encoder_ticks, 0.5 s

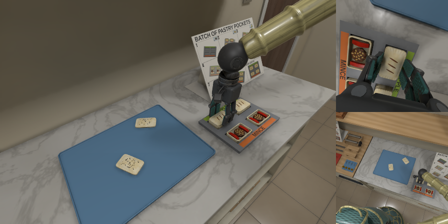R joints 131 45 34 119 -75 -57 -37, 641 -261 44, 1 1 -100, 100 3 1, 52. Torso joints 615. Base. Camera 333 174 499, 64 -41 -65, -57 -82 -6
3537,2564,2436,3403,1199,1404,1632,52,615,0,0,2048

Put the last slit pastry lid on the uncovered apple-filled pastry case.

3537,2564,2435,3402,1200,1404,1632,68,615,0,0,2048
